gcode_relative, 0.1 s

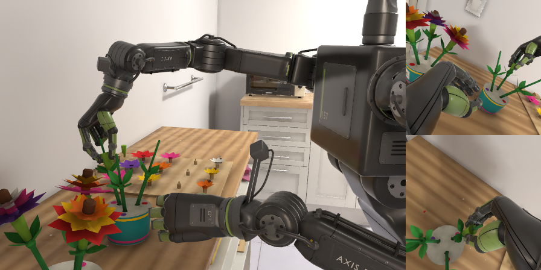R 596 -35 176, -27 27 -92, 93 -15 -32, 9, tips 16 32 125, 25 57 126, 6 57 126, -10 43 56, -22 42 51. L 448 142 130, 30 -87 -40, -95 -25 -16, 11, tips 15 -34 124, 21 -60 125, 4 -60 125, -12 -60 122, -28 -62 109. Base. Camera 442 786 419, -7 -97 -23, -100 7 1

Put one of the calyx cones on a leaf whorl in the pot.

T1 G91 G1 X0.0 Y0.0 Z0.0 A0.0 B0.0 C0.0 S8.2
T1 M100 (thumb) -0.5 -3.6 0.5
T1 M100 (index) 0.5 2.7 0.5
T1 M100 (middle) 0.0 2.1 0.1
T2 G91 G1 X0.0 Y0.0 Z0.0 A0.0 B0.0 C0.0 S10.9
